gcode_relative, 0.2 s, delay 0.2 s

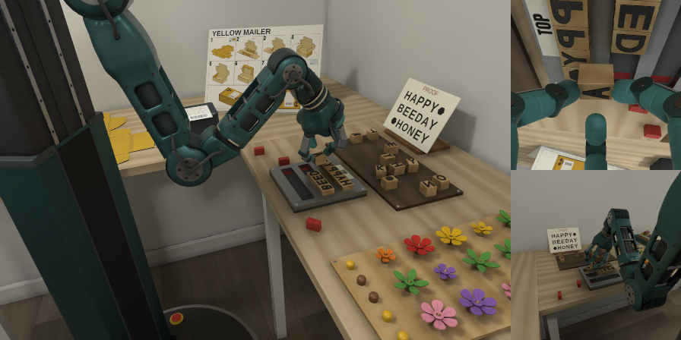R 410 189 921, -8 41 -91, -99 3 10, 27, tips 0 -23 153, 20 12 152, -16 9 150. Base. Camera 434 -594 1317, -19 85 -49, 98 17 -9

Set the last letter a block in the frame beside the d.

G91 G1 X-3.6 Y-2.6 Z-1.2 A0.0 B-0.3 C0.1 S12.0
